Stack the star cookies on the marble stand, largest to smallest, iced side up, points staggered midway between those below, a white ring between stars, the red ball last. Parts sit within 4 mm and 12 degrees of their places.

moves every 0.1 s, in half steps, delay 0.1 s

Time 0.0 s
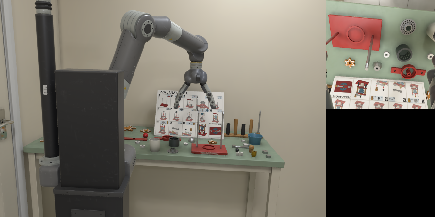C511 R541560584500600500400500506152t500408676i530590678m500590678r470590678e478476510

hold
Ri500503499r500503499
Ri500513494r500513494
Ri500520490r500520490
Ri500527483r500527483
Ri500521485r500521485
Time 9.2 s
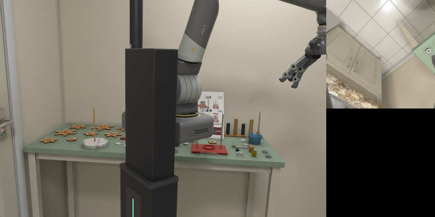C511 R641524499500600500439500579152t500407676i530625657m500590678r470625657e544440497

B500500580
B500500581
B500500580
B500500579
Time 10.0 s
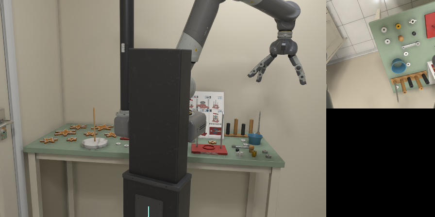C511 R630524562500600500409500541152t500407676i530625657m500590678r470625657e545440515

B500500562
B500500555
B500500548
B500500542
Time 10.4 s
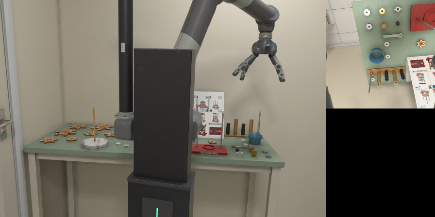C511 R618524584500600500403500523152t500407676i530625657m500590678r470625657e543440521

R501500498 B501500534
B501500526
B500500518
R501498498 B500500509
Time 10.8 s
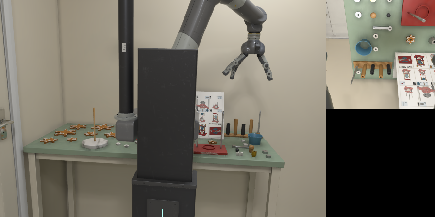C511 R609524596500600500401500512152t500407676i530625657m500590678r470625657e542440525

hold
hold
hold
hold
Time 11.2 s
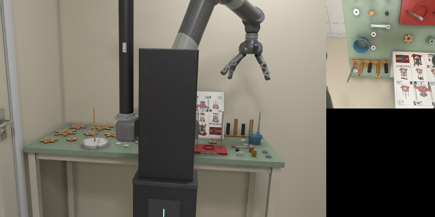C511 R608524597500600500401500511152t500407676i530625657m500590678r470625657e542440526

R490502511t500504500m500496500
R479508524t500512500m500488500
R465520540m500489500
R453530553t500510499m500490499
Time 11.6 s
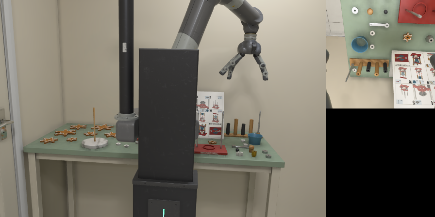C511 R606525599500600500401500511148t500413677i530625657m500584679r470625657e542440526

R443538562t500508499m500490499
R434542566t500507500m500489500
R426546560t500507500m500488500
R421546555t500507500m500488500
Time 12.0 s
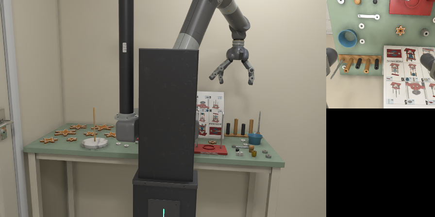C511 R594533612500600499401500511122t500424676i530625657m500570678r470625657e544441531

R415544548t500507500m500488500
R412542543t500508500m500488500e500502516
R408540537t500508500m500488500
R407538533t500509500m500488495
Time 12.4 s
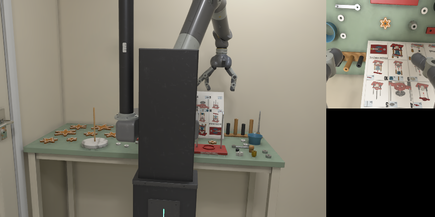C511 R575543623500600499401500511100t500432676i530625657m500555678r470625657e544442536

R405536532t500509499m500488489
R404536530t500510499m500487483
R404534528505500503500t500510500m500489488
R404532528507498504500t500510499m500490493
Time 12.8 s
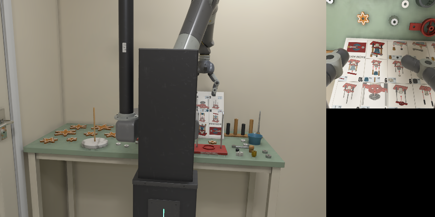C511 R554551631500600499401500511072t500442676i530625657m500538667r470625657e543442541

R403532526507498504500t500512492m500497498
R401532525507500504500t500512487m500496499e502506524
R403530526509500504500t500512484
R403528526510500506500t500511489
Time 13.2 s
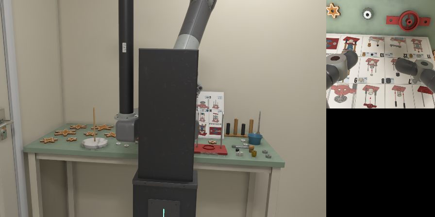C511 R532559637498600504401498511049t500457669i530625657m500530660r470625657e542443547

R402528527508500506500t500509494
R402530527507498504500t500503501m500498499
R403530526509498504500t500500504i500495504m500490496r500495504
R402528527510500506500t500498500i500500501m500500501r500500501
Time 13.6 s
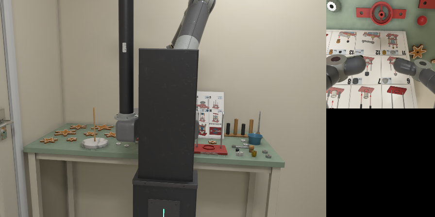C511 R511566643495599509401494511036t500468658i530625657m500527660r470625657e540445556

R402526527510500506500t500504498m500501501
R402526529509500504500t500503498m500505502
R402526529509500504500t500503499
R402526529510500506500
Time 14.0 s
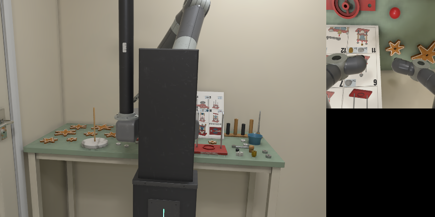C511 R489572649493599515401491510033t500469658i530624657m500526660r470624657e535448567

R402526530510500506500e466526554
R403526532509500504500e462528555
R403528532507500504500e453528553
R402526530507500504500e446528548
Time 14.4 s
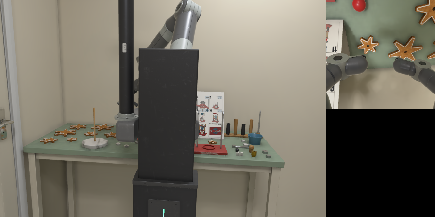C511 R467578655490597521401487510034t500470658i530624657m500527660r470624657e526454580

R405526532e442534549
R403526534e440540550
R403528534e438544548
R403528534e435548545
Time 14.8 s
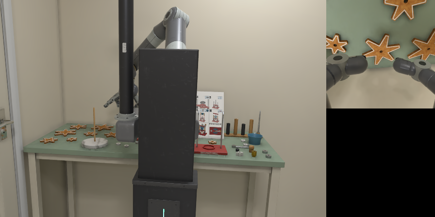C511 R445584662488597523402485510034t500470658i530624657m500527660r470624657e514462591

R404526536e434552541
R406528536e433556537
R408528535e432558533
R410528537
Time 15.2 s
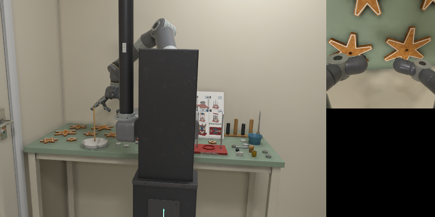C511 R423591669488597523402486510034t500470658i530624657m500527660r470624657e499474601

R422526534
R437524528
R455518519
R472514513
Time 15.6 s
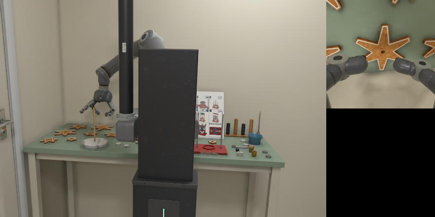C511 R405597676488597523402486510034t500470658i530624657m500527660r470624657e484487606

R490508509
R497502505
hold
R502500500
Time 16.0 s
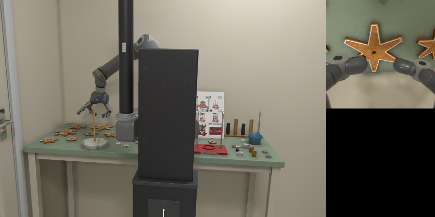C511 R401599678488597523402485510034t500470658i530624657m500527660r470624657e481491607

R502500501
R500506510
R500518516
R500540516
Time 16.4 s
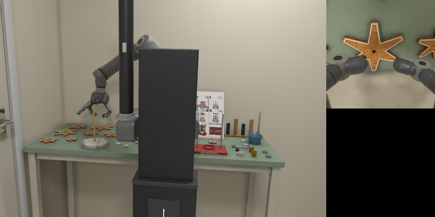C511 R401600679488596523402485510034t500470658i530624657m500527660r470624657e481492607

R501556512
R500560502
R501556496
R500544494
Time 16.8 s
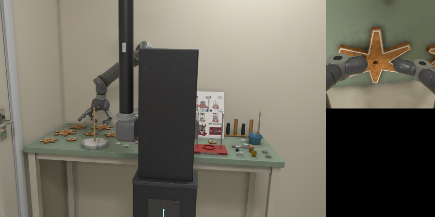C511 R401612681488597523402485510034t500470658i530624657m500527660r470624657e478499610

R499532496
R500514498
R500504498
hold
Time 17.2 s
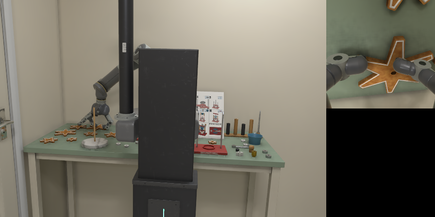C511 R401618680488596524402485510034t500470658i530624657m500527660r470624657e477503611

hold
R494496500
R485494500
R475494498500498500500
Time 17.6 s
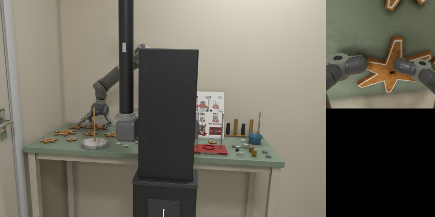C511 R400617680488596524402485510034t500470658i530624657m500527660r470624657e477503611

R469496499
R473502499e484520500
R484508500
R494506500
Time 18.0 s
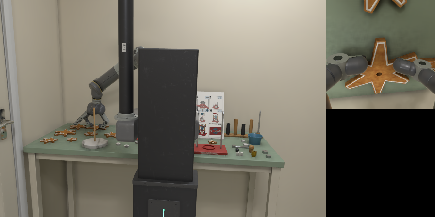C511 R394617680488597523401485509034t500470658i530624657m500527660r470624657e473506610

hold
hold
R500500500
R500502500t500504500m500496500
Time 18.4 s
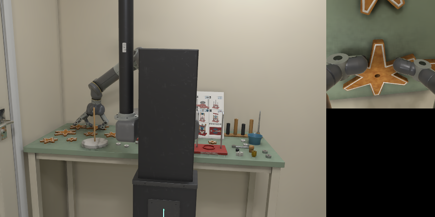C511 R394618680488596523402485509034t500470658i530624657m500527660r470624657e472507610

R500508500t500505500m500495500
R500514500502498500500m500495500
R500514500t500503500m500495500
R500512500500500500500t500503500m500495500
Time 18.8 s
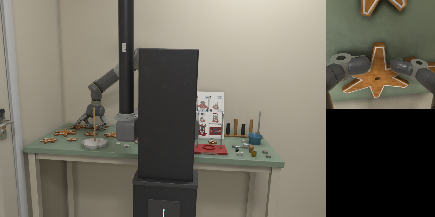C511 R394620680488596524401486508024t500475658i530624657m500522660r470624657e472508610

Rt500503500m500495500
Rt500504500m500495500
Rt500504500m500495500
Rt500501499m500496498
R500502500t500507496i500495504m500487493r500495504
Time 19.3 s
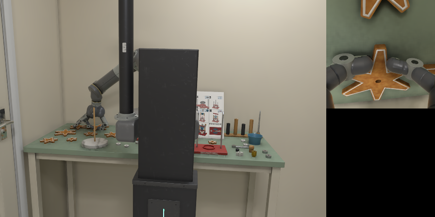C511 R394621680488596524401486508017t500477659i530624657m500518661r470624657e472509610

Rt500512493i500493506m500479487r500493506
Rt500511494i500492506m500482489r500492506
R500500498t500510494i500492506r500492506
R501486498t500508495i500492506m500485491r500492506
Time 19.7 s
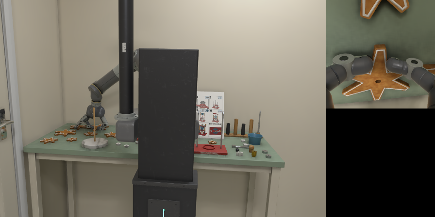C511 R394621680488596524401486508016t500478658i530617663m500517660r470617663e472509610

R502470493500498500500t500507496i500492505m500487493r500492505
R504452483500490500500i500492505m500488493r500492505
R507440471500480500500t500506496i500492505m500489494r500492505
R510438465500470500500t500507496i500492505m500488493r500492505
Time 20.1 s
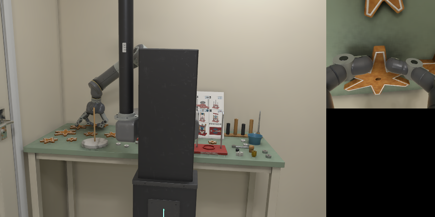C511 R394613677487596523401485503016t500477658i530607670m500517660r470607670e474503609

R510442458500464500500t500508495i500492504m500486492r500492504
R511446454500464498500t500510494i500493504m500483490r500493504
R510446450500464498500t500512494i500494503m500481489r500494503
R508448449500462500500t500513492m500479487
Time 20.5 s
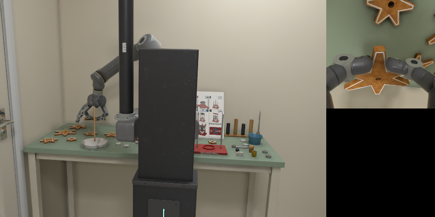C511 R396601667481596520404486477016t500477658i530598675m500517660r470598675e483491608

R510450448500462500500t500515491m500477485e545462491
R509452446500464498500e543468491
R507454445500464498500t500517491m500475485
R507454445500462500500
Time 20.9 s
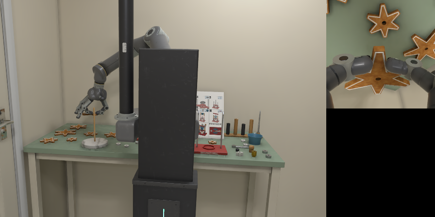C511 R398590655477596515414487450016t500477658i530595676m500517660r470595676e492481605

R507452445500462500500
R507454447500462500500
R507454445500464500500
R509454446500464500500
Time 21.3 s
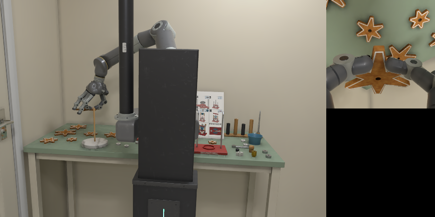C511 R399580643473596509432488428016t500477659i530595676m500516660r470595676e500475602

R511454446500462498500
R513454445500462500500
R516454447498464500500
R520454448498464500500
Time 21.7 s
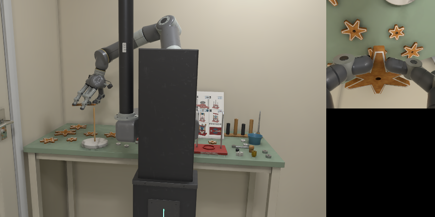C511 R402570631472596502455489411016t500477659i530595676m500516660r470595676e507469598

R522456447500462500500
R525460444500462500500
R527464444498464500500e537492491
R528470446498464500500e535496493
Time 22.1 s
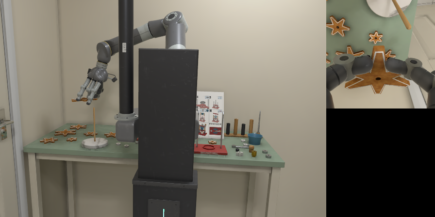C511 R407561618472596494482489402016t500477659i530595676m500516660r470595676e515465594

R526476448500468500500e529496493
R519484454500480498500e522494490
R512492466e512492491
R506498482e505496495
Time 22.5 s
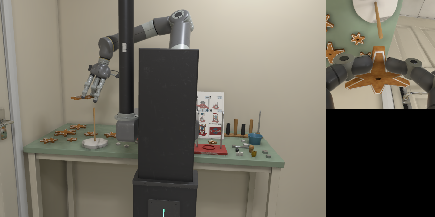C511 R412556607474596490501490401016t500477659i530595676m500516660r470595676e522463592

Re502500500
R500500502498500500500
R500498502
R502500500
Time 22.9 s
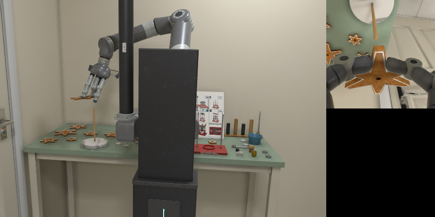C511 R412556606474596489501489401016t500477659i530595676m500516660r470595676e523463591

R512508499500500502500
R523518501501502506500
R537526501504502509500
R546532501505500511500
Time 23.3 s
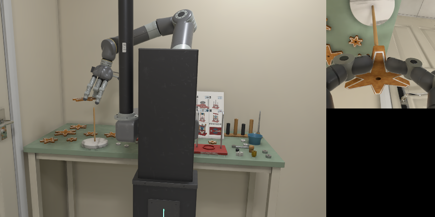C511 R416559607471595490501490401016t500477659i530595676m500516660r470595676e526463591

R539528501504500509500
R527520501503500505500t500516490i500499500m500478487r500499500
R512510499t500512493i500497501m500483491r500497501
R504502499t500509494i500496501m500488494r500497501
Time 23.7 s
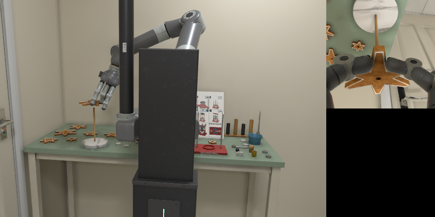C511 R423564607466594493501493400016t500477659i530594677m500516660r470594677e535464589

Ri500499500r500499500
Rt500509495i500501500r500501500
R500500502
R502508501496500501500
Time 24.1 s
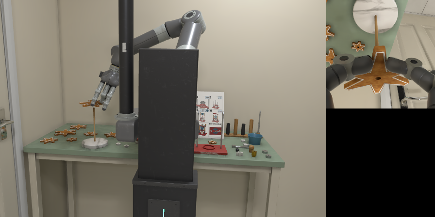C511 R423564607466594493501493400016t500478659i530593677m500517661r470593677e536464589

R502516501494498501500
R502520501494498501500
R500518500
R500518500i500501499r500501499
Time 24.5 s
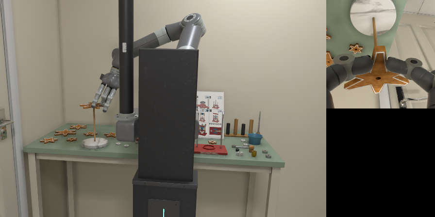C511 R423568607465593489502489401016t500478659i530593677m500517661r470594677e536467592

R500520500
R500526500
R500532500
R502548500
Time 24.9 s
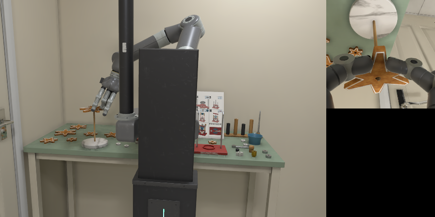C511 R423573607465593489502489401016t500478659i530594676m500517661r470595676e535468593

R500564500t500509495m500486493
R500574500
R500576500t500511494m500484491
R502574500t500512493m500481489
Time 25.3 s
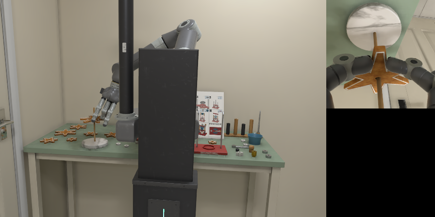C511 R423588607466593489502489401016t500478659i530594676m500517661r470595676e532473599

R502574500t500514492m500479487
R500574500t500515491m500477486
R500570500t500517490m500475484
R502560500
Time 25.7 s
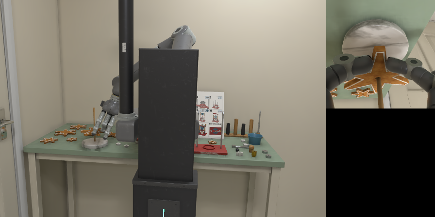C511 R423605607465593489502489401016t500478659i530594676m500517661r470595676e526480605

R502550500
R500536500
R500522500
R500510500
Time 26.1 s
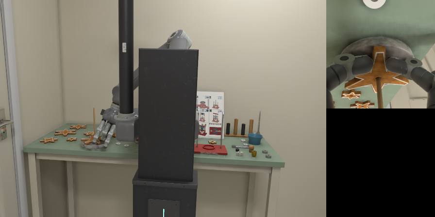C511 R423615607465593489502489401016t500478659i530594676m500517661r470595676e521485608

R502502500t500515491m500477485r500499501
Rt500513492i500499501m500480488
Rt500509494i500497501m500485491r500497501
Rt500506496i500498501m500490495r500498501
Rt500502499i500501500m500496499r500501500
R502496501t500499500i500502499m500501500r500502499
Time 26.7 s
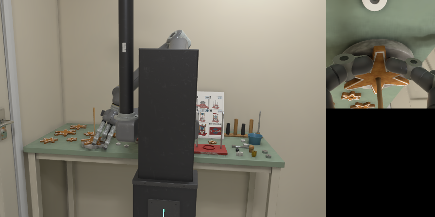C511 R423616607465593489502489401016t500477659i530592677m500517661r470593677e520485609

R513494503t500498500m500502500
R525492502t500496500m500504500
R544490503501498504500t500492500i500512494m500510500r500512494
R559492504501496506500t500491500i500517491m500512499r500520489
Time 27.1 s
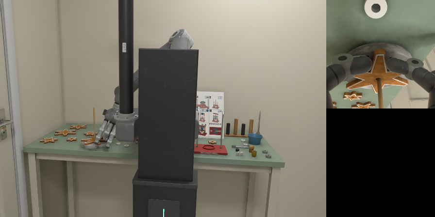C511 R427614607465593489502489401021t500475659i530594676m500519661r470595676e523484608

R564502507502494508500i500521488r500520488
R555512507500494508500t500497499i500518488r500516489
R538520505500496506500i500513490r500512491
R521520503
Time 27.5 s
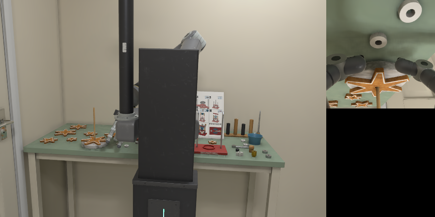C511 R440615609460591489507491401039t500468658i530619662m500530660r470618662e538485605

R508514500i500504496r500504496e509514504
R502504500e504506501
R502500501
Rr500502499
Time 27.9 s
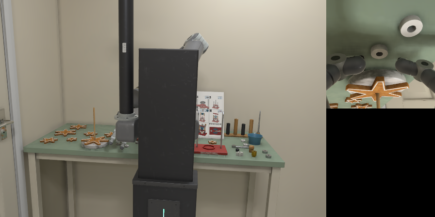C511 R442618609460591489507491401039t500468658i530624657m500530660r470623658e542488605

Rt500505500i500501500m500496500
R500508500t500512500m500488500
R500514500t500512500m500488500
R500514500t500510500m500488500
R500512498t500507500m500495500
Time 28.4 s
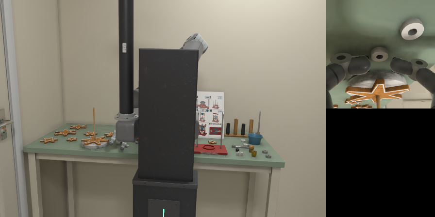C511 R442619609460591489507491401021t500476658i530625657m500521660r470625657e541489606

Rt500495500m500498499
Rt500496498i500498502m500496497r500497502
Rt500497498i500494505m500495497r500493506
Ri500493506m500497499r500493506
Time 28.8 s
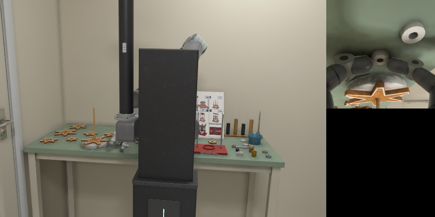C511 R442621609460591489507491401018t500476658i530625657m500518660r470624658e540489606

Rt500503499i500492506m500496500r500492506
Rt500502500i500493506m500498500r500492506
R498488500i500494504r500493505
R496472501t500503499i500494504m500497499r500493505
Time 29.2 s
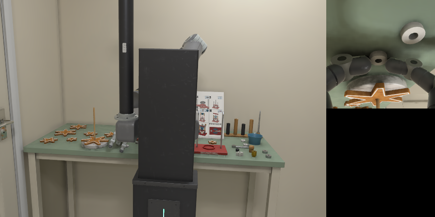C511 R442621609460591489507491401017t500476657i530616664m500516659r470614665e540489606

R489448499500498500500t500502499
R481430499i500496502m500498499r500497501
R473416499500496498500m500497499
R466408496498492500500i500497502r500499500
